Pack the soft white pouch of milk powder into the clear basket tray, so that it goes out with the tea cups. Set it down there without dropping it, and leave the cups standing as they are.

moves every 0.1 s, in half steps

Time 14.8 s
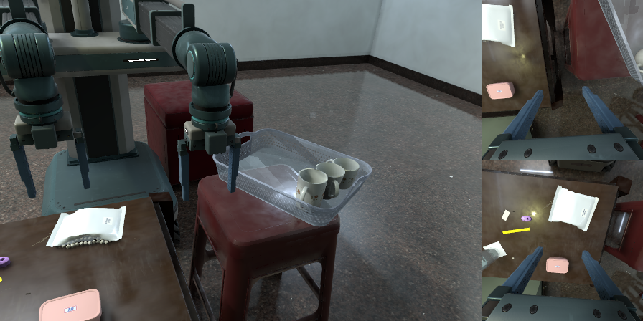C530 R420598386500600500593500538080e409535408 L491598389500600500592500539080e481535412

R500496502 L500496502
R499496504498498498500 L508496515498498498500
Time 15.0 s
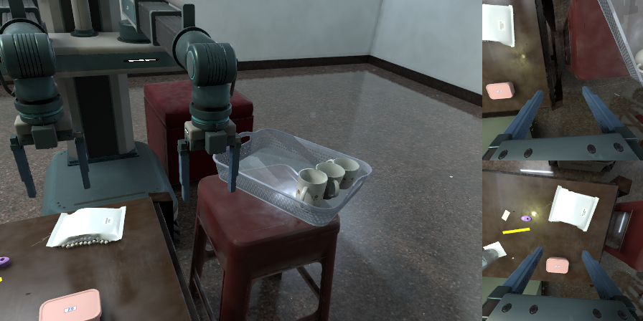C530 R420598386500600500593500538080e409535408 L491598389500600500592500539080e481535412

R499496506493494497500 L519496536493492497500
R498496512489490496500 L533494560487488496500
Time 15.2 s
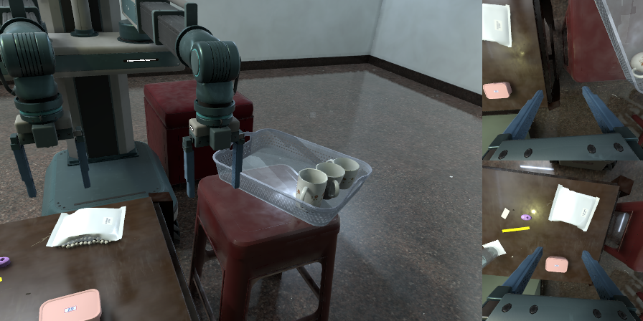C530 R420598386501600497591500540080e408535410 L494598394501600497591500542080e482535416

R500494516487488494500 L547494582483484492500
R499494518485486492500 L557492595482480491500
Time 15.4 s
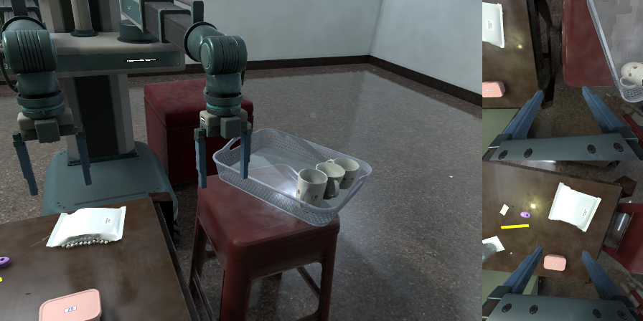C530 R420597388504600492590500545080e407535414 L499597403505599491588500548080e484535427

R498492516483486492500 L557490597482480491500
R499490518483486492500 L559490598482480489500
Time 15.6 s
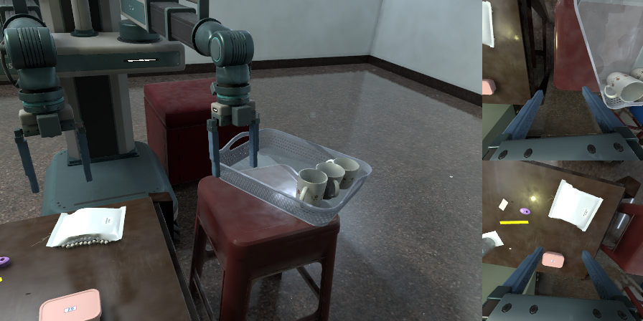C530 R420597390507599486587500549080e404535419 L505597413509598485584501554080e486535440

R501490518484486490500 L559488598484480488500
R499488518484484490500 L559486598484480488500
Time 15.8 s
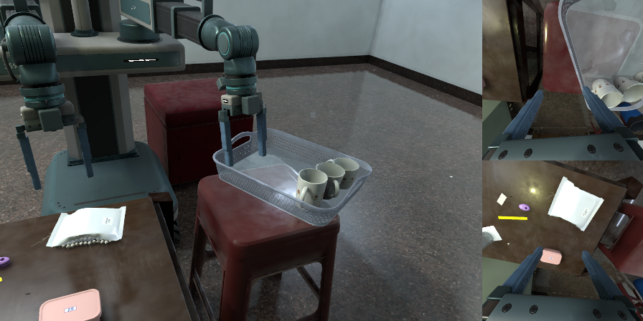C530 R420596392512598482584500554080e402535424 L511596423514597480580500560080e487535453

R498488516484484490500 L559484596484480486500
R499486518484486490500 L559482598484480486500
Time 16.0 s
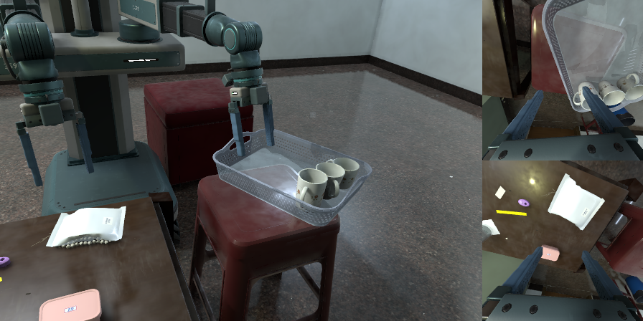C530 R420595393516596477581500559080e399535428 L517594433521595476575500566080e488535465

R499486518486486488500 L559482596486480486500
R501484520486486488500 L559480596486480486500
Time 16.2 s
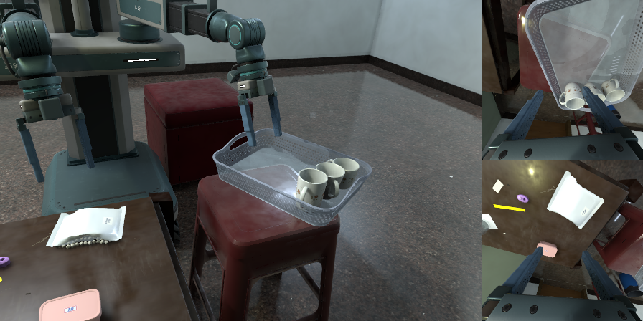C530 R420594395521594473578500563080e396535433 L523593443527592473571500571080e489535476

R501482518486486488500 L559478598485480484500
R501482520486486488500 L557478599487480484500
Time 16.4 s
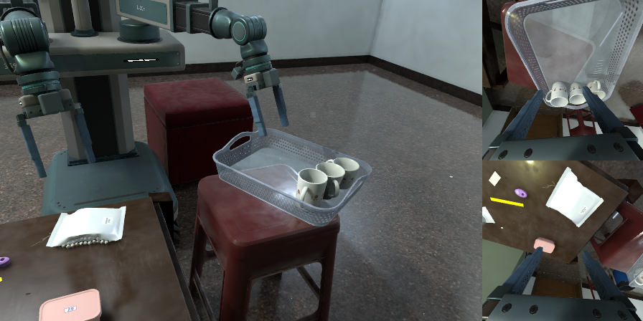C530 R420592397527592470575500566080e393535437 L529591454534589470565501576080e489535487

R499480520486484488500 L559476598487480484500
R501480520486484488500 L559474598487480484500
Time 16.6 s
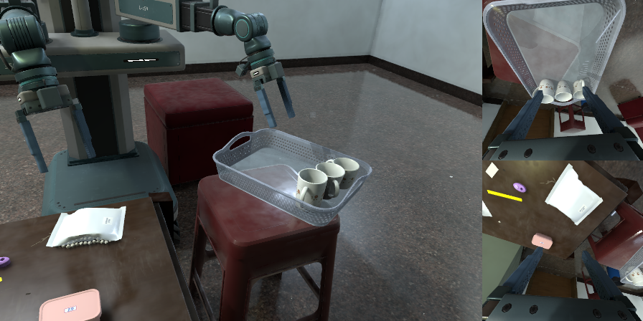C530 R420590399533589467571500571080e389535441 L535589464541586469560501580080e490535497

R501478520488486488500 L560474600489480483500
R501478520488486486500 L558472601489480483500
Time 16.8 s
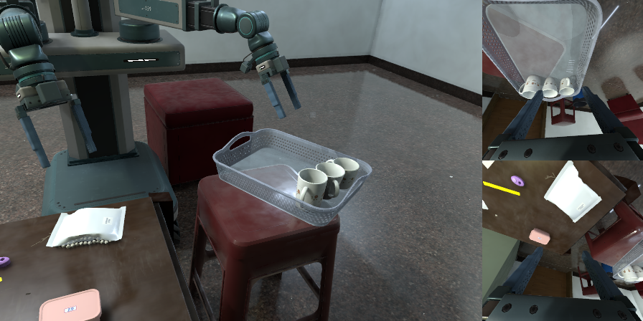C530 R421588401538586465567500574080e386535444 L541586475548582469554500584080e490535506

R499476520488486486500 L557470599489480481500
R499476520488484486500 L557470599491480481500
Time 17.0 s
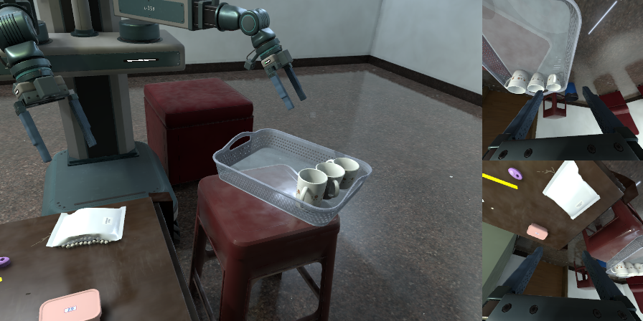C530 R421587403543583464564500577080e383535447 L545584482553579469550501587080e490535515

R501474520488484486500 L559468598491480481500
R501472520490486485500 L560468600491480481500
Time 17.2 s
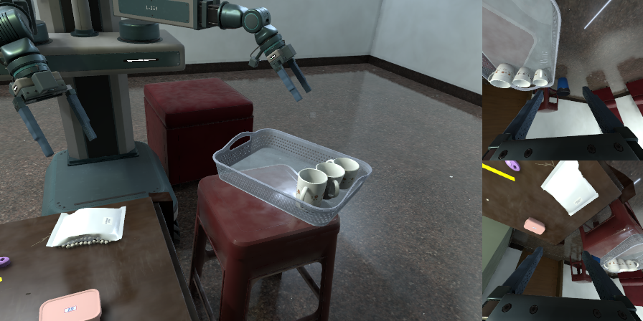C530 R421584405551578463559500581080e379535450 L552580495562573471542501591080e491535522

R499472522490486485500 L558466601491480481500
R501472520490486485500 L555468595493482483500
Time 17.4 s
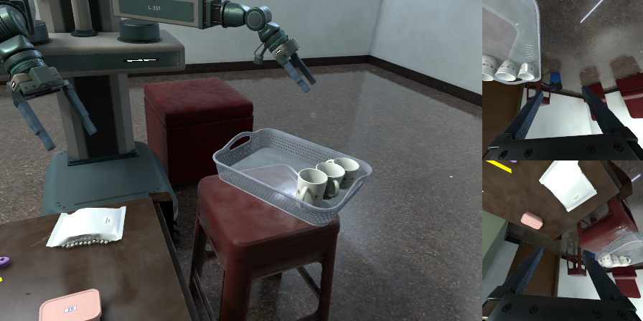C530 R421581408556574463554500584080e376535452 L558577506568568473536501593080e492535530

R501474520490488487500 L550468588495482482500
R500478514494490489500 L539474569496486486500
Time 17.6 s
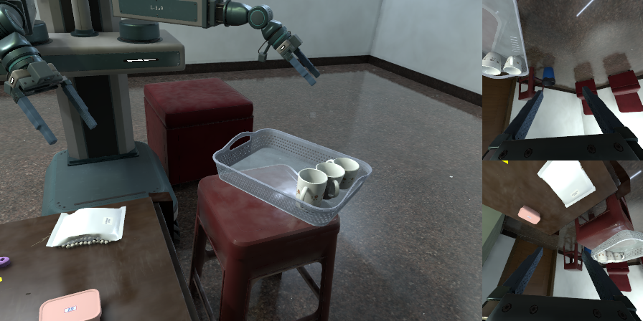C530 R421579409560571463552501586080e374535454 L562575512572564475532501595080e493535535

R500484512497492490500 L528478552499488490500
R499490506497494494500 L517486530499492494500
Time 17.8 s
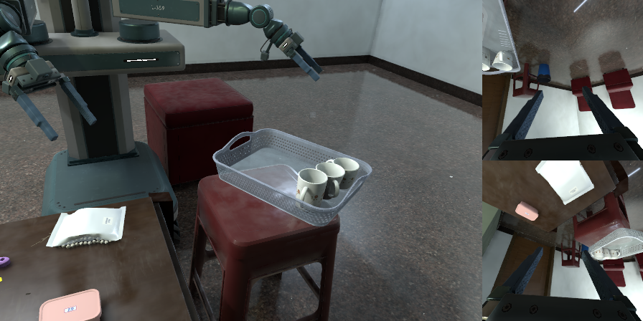C530 R421577410564568465549500587080e372535455 L565573519576561479527500596080e494535539

R499494504 L506492511
L501496504
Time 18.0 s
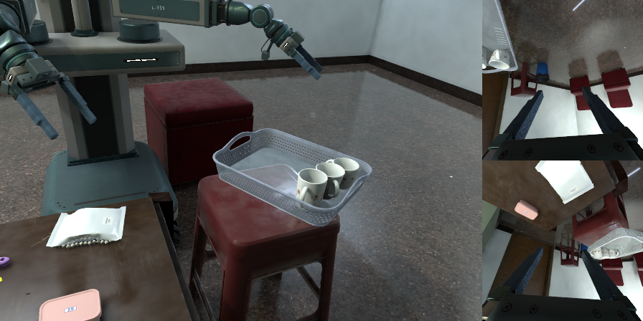C530 R421577411564568465548500588080e371535455 L566573520577560479526500597080e494535539

hold
hold
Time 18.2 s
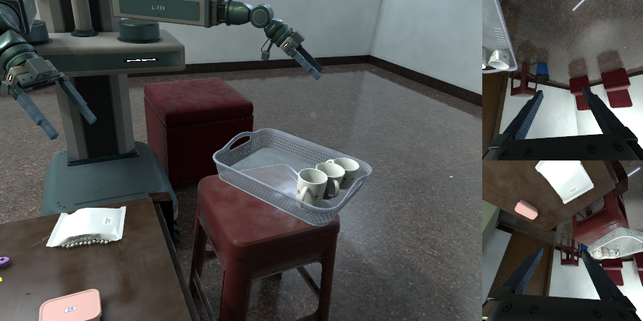C530 R421577411564568465548500588080e371535456 L566573520577560479526500597080e494535539

hold
hold
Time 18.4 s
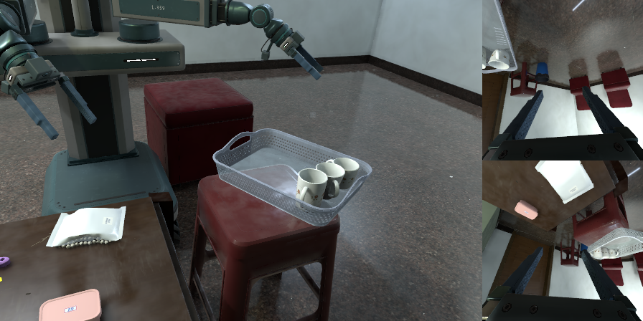C530 R421577411564568465548500588080e371535456 L566573520577560479526500597080e494535539

hold
L498496500
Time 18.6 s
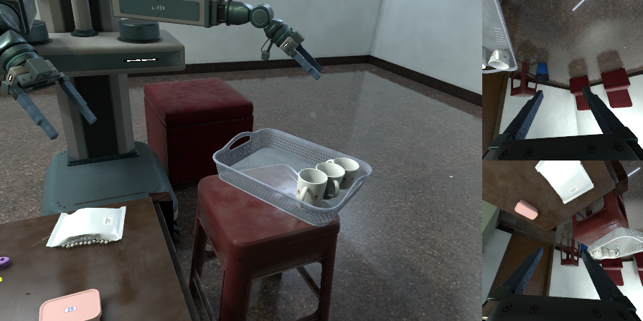C530 R421577411564568465548500588080e371535455 L566573520577560479526500597080e494535539

hold
hold
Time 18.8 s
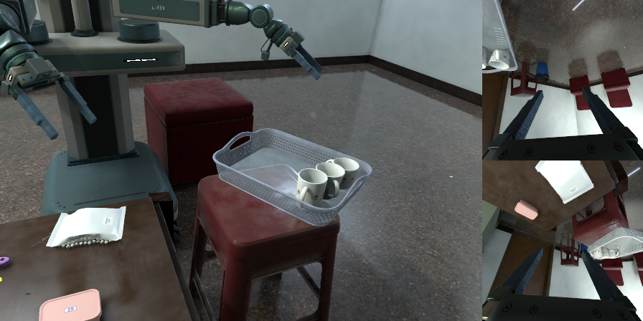C530 R421577411564568465548500588080e371535455 L566573520577560479526500597080e494535539

hold
R498502500 L498500500
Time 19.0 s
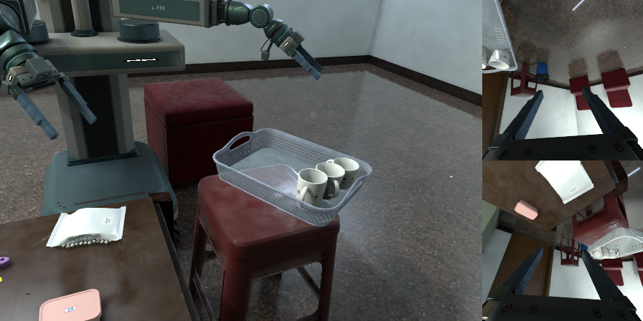C530 R421577411564568465548500588080e371535455 L566573520577560479526500597080e494535539

R498508500e500510500 L498508500e500510500
R498520500e500522500 L498518500e500522500
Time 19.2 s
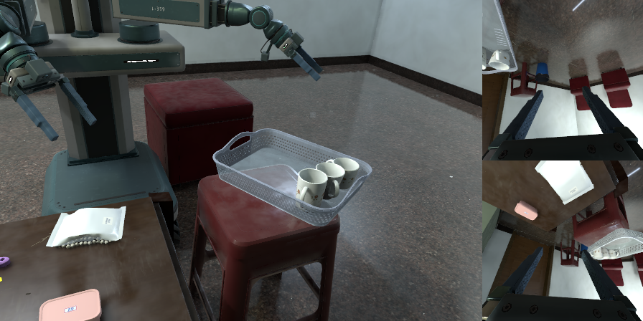C530 R421578411564568465548500588080e371535455 L566574520577560479526500597080e494535539

R500530500e500534500 L500530500e500534500
R500542500e502542500 L500540500e502542500
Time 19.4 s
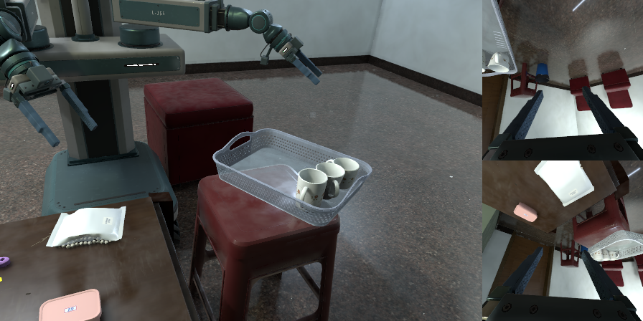C530 R421582411564568465548500588080e371538455 L566578520577560479526500597080e494538539

R500550502e504546499 L500550500e502546500
R498558502e506548497 L498556500e506548499
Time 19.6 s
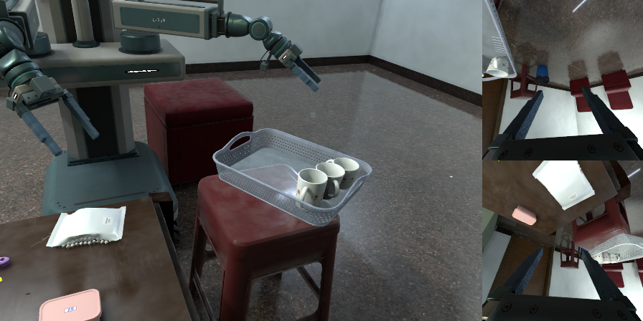C530 R421588411564568465548500588080e371543455 L566583520576561479526500597080e494543539

R498556500e504546497 L498554500500500498500e504546499
R498554500e504546497 L498552500e502546500
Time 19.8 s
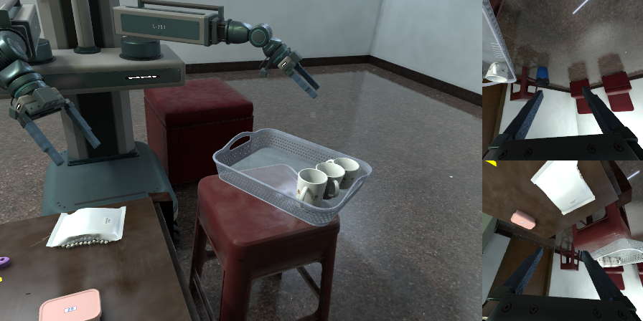C530 R421592411563569465548500588080e372548455 L566587520576562479526500597080e494548539

R498552500e502546500 L500550502e502546502
R500550500e502546500 L500550502e502546502
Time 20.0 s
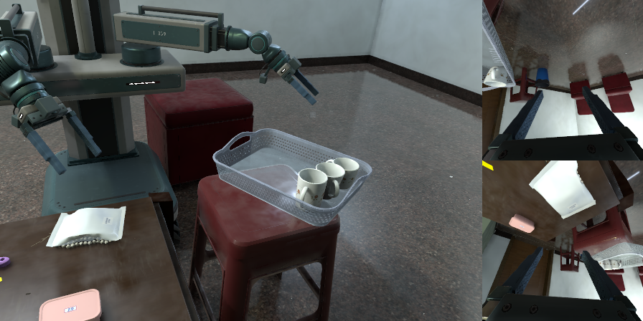C530 R421598411563569465548500588080e372553455 L566594520576562479526500597080e494553539

R500550500e500546500 L498548500e500546502
R498552500e502546500 L498550500e500546500
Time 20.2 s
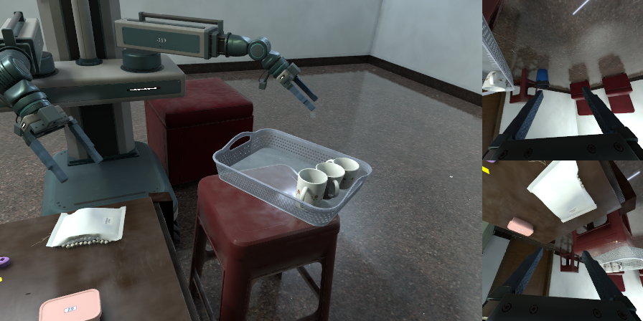C530 R421603411563569465548500588080e372559455 L566599520576562479526500597080e494559539

R498552502e502546500 L500550500e502546500
R500550500e500546500 L500550500e502546500
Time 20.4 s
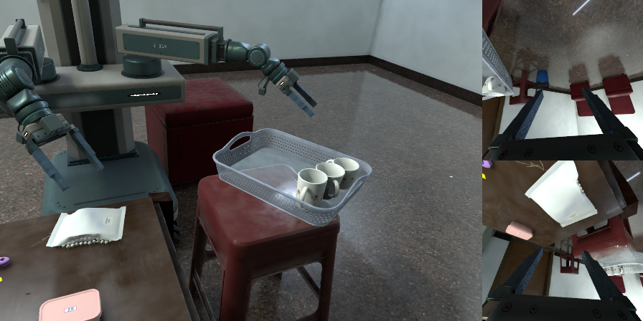C530 R421608411563569465548500588080e372563455 L566604520576562479526500597080e494563539

R500550500e500546500 L498548500e500546500
R498550500e500546500 L498548500e500546502
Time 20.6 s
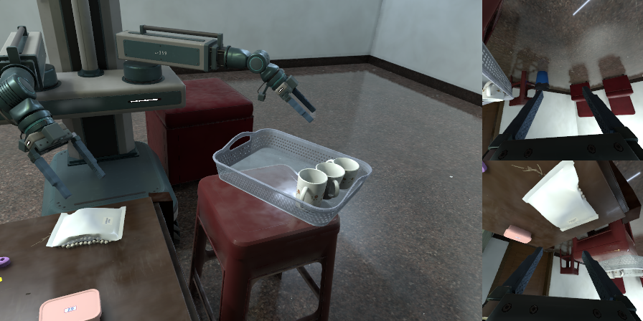C530 R421613411563569465548500588080e372569455 L566608520576561479526500597080e494569539

R498550502e500546500 L500550500e502546502
R500550500e500546500 L500548500e502546502
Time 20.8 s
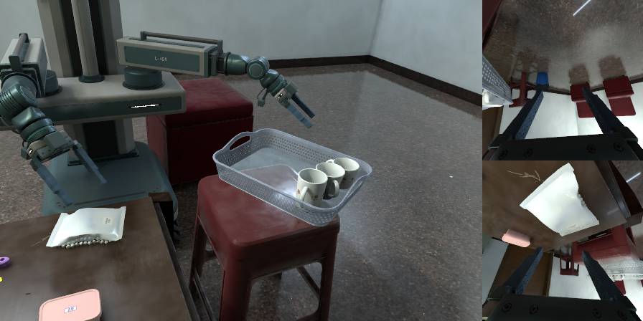C530 R421618411563569465548500588080e372573455 L566614520576562479526500597080e494573539

R500550500e502546500 L498548502e500546502
R498552500e502546500 L498552502e502546502
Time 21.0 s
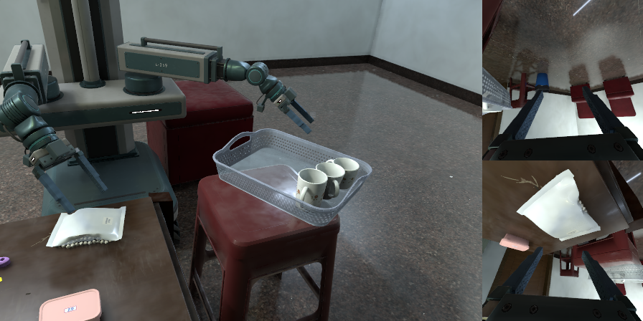C530 R421623411563569465548500588080e372578455 L566618520576561479526500597080e494578539

R498550500e500546500 L500550500e502546500
R500544500e498546502 L500542500e498546500
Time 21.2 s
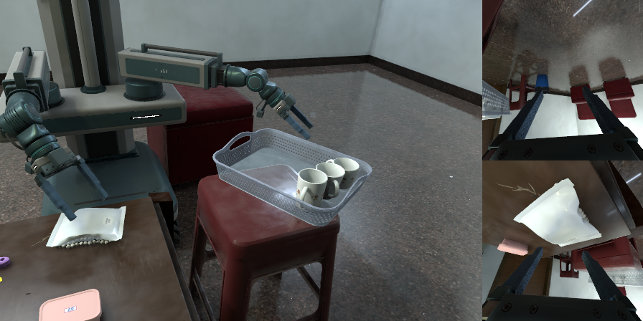C530 R421628411564569465548500588080e372583455 L566623520576561479526500597080e494583539

R500534500e496542503 L498532500e494542503
R498520500e496526503 L498520500e496526503
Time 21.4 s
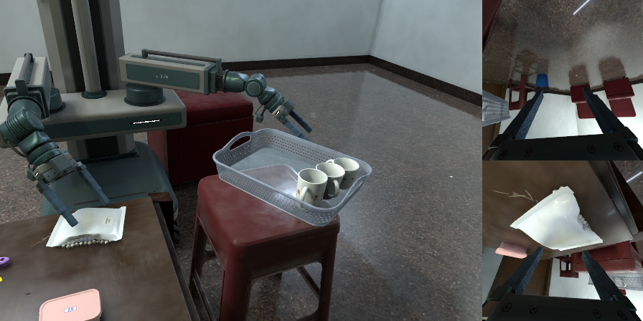C530 R421632411564568465548500588080e371588455 L566627520577560479526500597080e493588539

R498506500
hold
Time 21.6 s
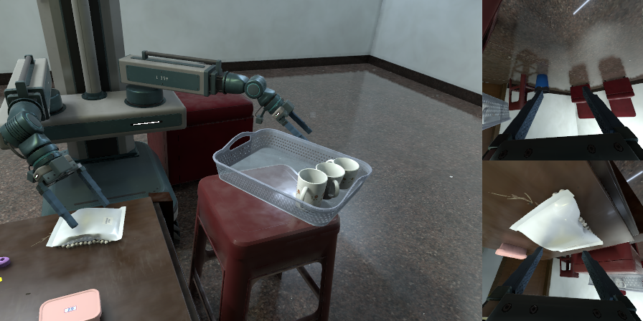C530 R421632411564568465548500588080e371589456 L566627520577560479526500597080e493589539

hold
hold
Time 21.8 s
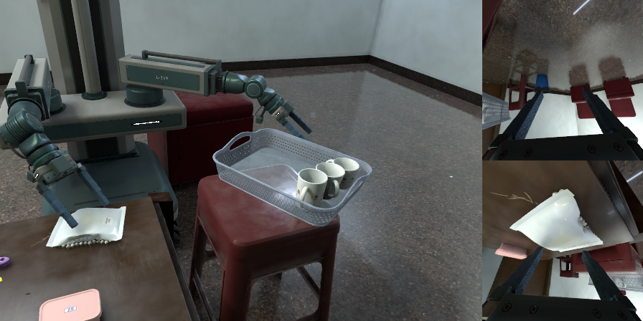C530 R421632411564568465548500588080e371589456 L566627520577560479526500597080e493589539

hold
R500508500e500510500 L500508500e500510502
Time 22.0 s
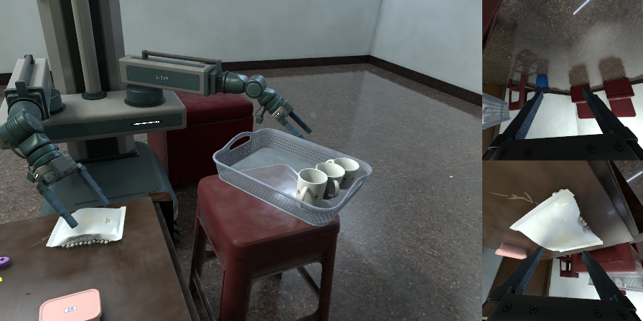C530 R421632411564568465548500588080e371589455 L566627520577560479526500597080e493589539

R500524500e500526500 L500524500e500526502
R500538500e500540500 L500538502e500540502
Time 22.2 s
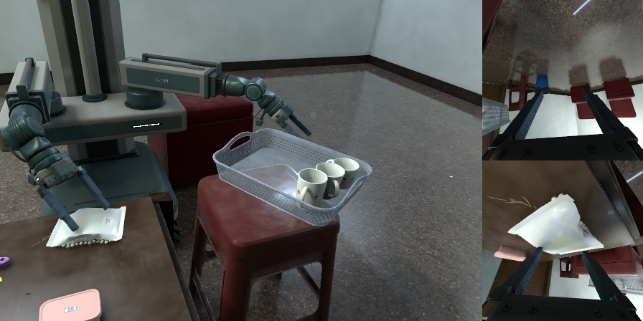C530 R421635411564568465548500588080e371592455 L566631520577560479526500597080e494592539

R498538502e500540502 L498538502e500540502
R498526502e500528502 L498526500e500528500
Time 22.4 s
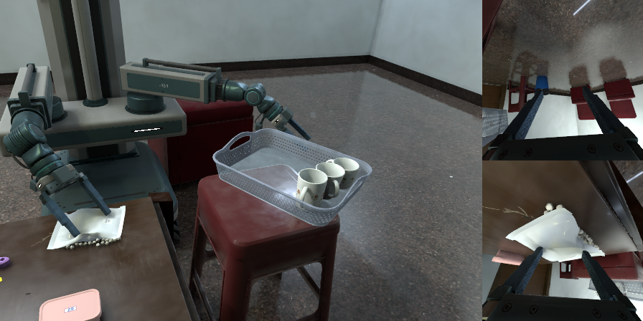C530 R421639411565568465548500588080e371596456 L566635520577560479526500597080e493596539

hold
L500498500
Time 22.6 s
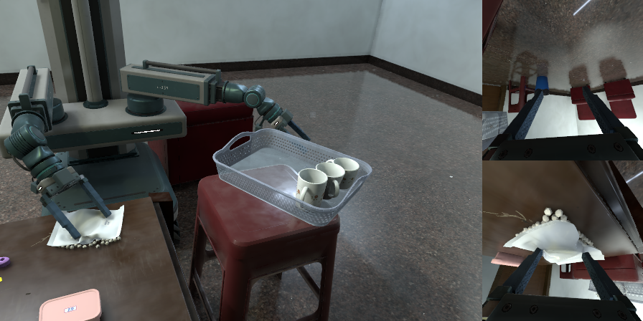C530 R421640411565568464548500588080e371598456 L566636520577560479526500597080e493598539

hold
R500498500
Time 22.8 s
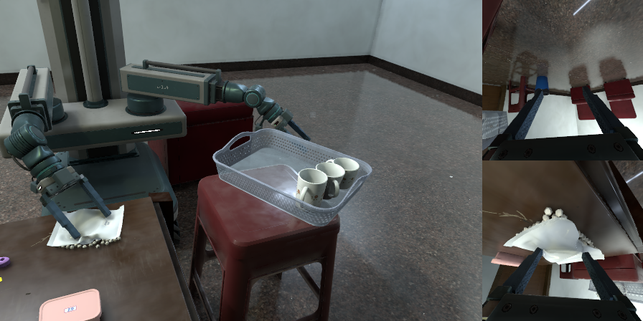C530 R421640411565568465548500588080e371597456 L566635520577560479526500597080e493597539

hold
hold
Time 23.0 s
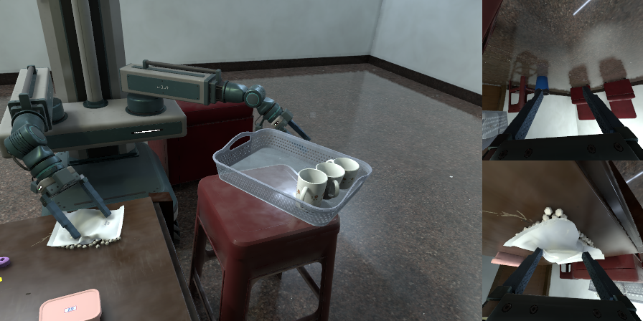C530 R421640411565568465548500588080e371597456 L566635520577560479526500597080e493597539

hold
hold
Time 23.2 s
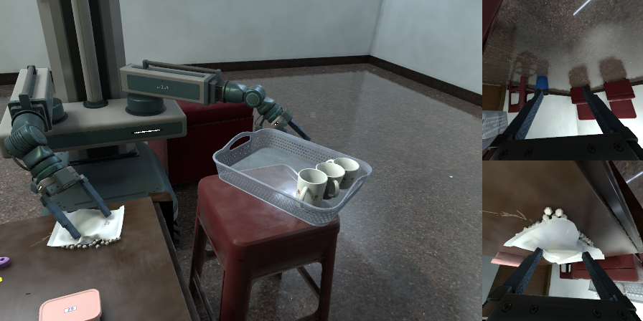C530 R421640411565568465548500588080e371597456 L566635520577560479526500597080e493597539

hold
R500498500500500500490
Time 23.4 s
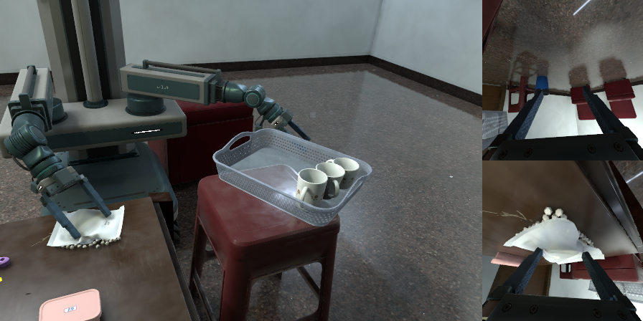C530 R421640411565568465548500588080e371597456 L566635520577560479526500597080e493597539

R500498500500500500490
R500498500500500500490
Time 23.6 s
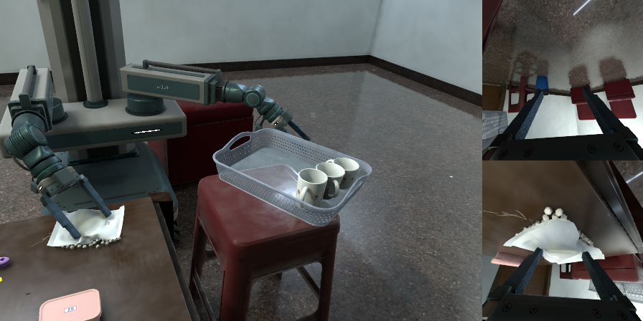C530 R421640411564568465548500588080e371597456 L566635520577560479526500597080e493597539

hold
R498498500
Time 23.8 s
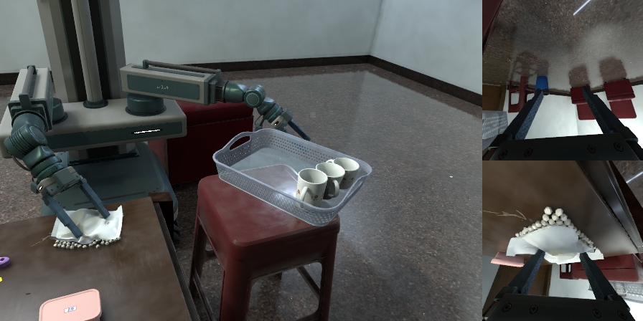C530 R421640411564568465548500588070e371597456 L566635520577560479526500597080e493597539

R498498500500500500490
R498498500500500500490
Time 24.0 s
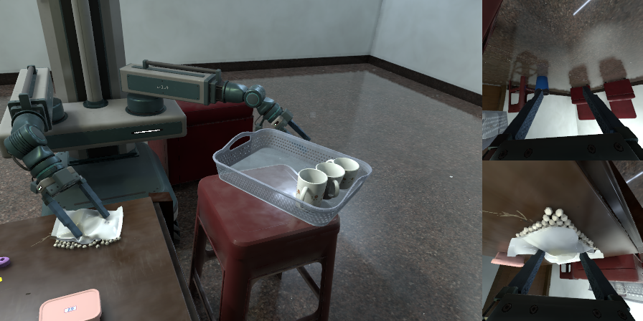C530 R421640411564568465548500588070e371597456 L566635520577560479526500597080e493597539

R500498500500500500490
hold
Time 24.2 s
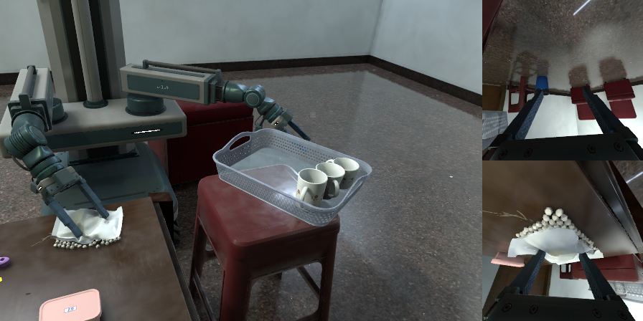C530 R421640411564568465548500588061e371597456 L566635520577560479526500597080e493597539

R500498500500500500490
R500498500500500500490
